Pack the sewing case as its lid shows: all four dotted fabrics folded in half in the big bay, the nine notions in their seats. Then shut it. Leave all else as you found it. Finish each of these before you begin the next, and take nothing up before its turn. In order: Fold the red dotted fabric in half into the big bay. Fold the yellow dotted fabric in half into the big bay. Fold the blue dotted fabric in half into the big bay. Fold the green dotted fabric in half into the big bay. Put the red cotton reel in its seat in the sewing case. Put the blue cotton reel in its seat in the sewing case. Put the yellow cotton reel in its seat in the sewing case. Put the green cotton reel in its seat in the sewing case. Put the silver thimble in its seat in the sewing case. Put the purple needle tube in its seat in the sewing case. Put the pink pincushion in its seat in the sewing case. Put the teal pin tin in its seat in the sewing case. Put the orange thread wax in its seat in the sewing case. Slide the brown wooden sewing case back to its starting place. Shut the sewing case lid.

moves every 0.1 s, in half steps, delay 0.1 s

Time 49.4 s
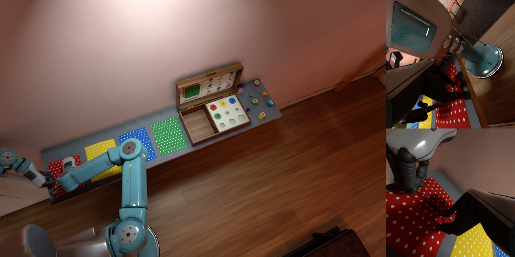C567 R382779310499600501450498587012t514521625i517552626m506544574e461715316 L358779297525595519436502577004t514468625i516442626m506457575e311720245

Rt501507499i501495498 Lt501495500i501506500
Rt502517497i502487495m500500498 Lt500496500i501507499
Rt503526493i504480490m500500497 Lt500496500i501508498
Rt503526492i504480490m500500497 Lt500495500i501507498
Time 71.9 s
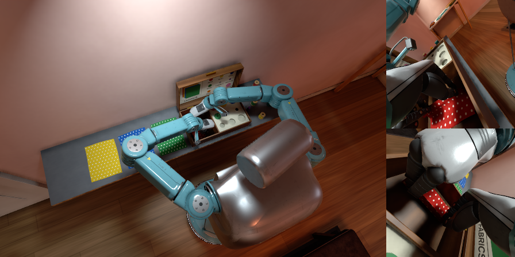C567 R527773388490597521409500458000t513532624i521542622m506545563e623715391 L541772365500600500414500448000t514463625i517449625m506456565e465702314

R511512505 L509512503
R505508504 L504506502
hold
hold
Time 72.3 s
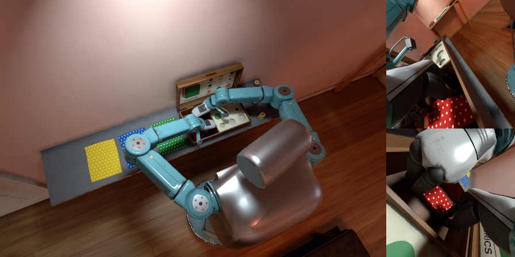C567 R528775389491597521409500458000t513532624i521542622m506545563e624716391 L543775366500600500414500448000t514463625i517449625m506456565e466703315

hold
R501502502t503510497i498496498m500500501 L503504501t502492498i501506498m500500501
R503506501t503504499i497505501m500499505 L504508502t502500499i500497500m500500504
R503506501t503496500i497519503m500498508 L503506501t501508499i498486501m500500506
Rt503494500i496524502m500500506 Lt501510499i498482500m500500506
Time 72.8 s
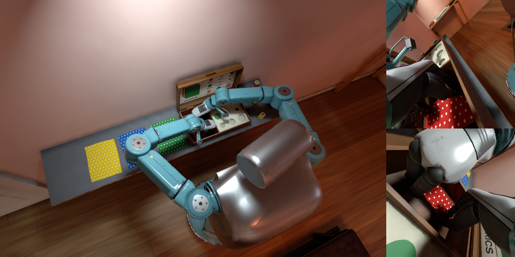C567 R529776389491597521409500458000t512532624i519544623m506544564e624717391 L543775366500600500414500448000t514464625i517449625m506456567e466703316

Rt502493500i497522501m500500506 Lt500510500i498484500m500500505
Ri498511500m500500505 Lt500505500i499492499m500500502
Ri499503500m500500502 Li500498500m500500501
Rm500500501
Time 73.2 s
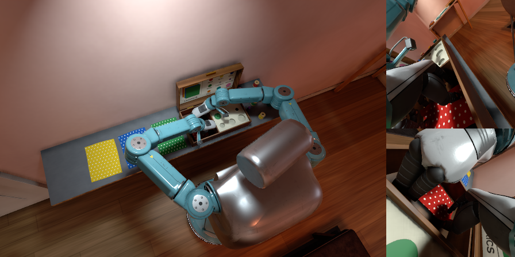C567 R529776389491597521409500458015t515526624i515569625m506543574e625717391 L543776366500600500414500448015t515474624i515432626m506456574e466703316

hold
hold
R500496500t500496500i500504500 L500496500t500505500i500495499
R500492500 L500492500
R500482500e501484504 L500482500i500496500
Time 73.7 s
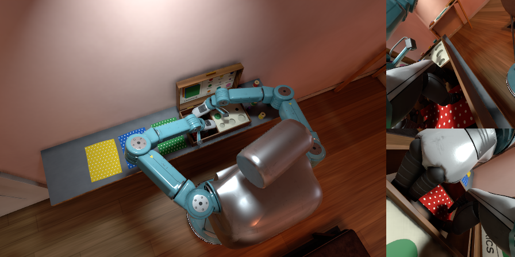C567 R529775389490597521409500458020t515523624i515571625m506543574e625716391 L543775366500600500414500448020t515477624i515429625m506456574e466703316

R500474500 L500474500
R500466500 L499466498e498474497
R497460499 L497462499
R496452498 L494452499
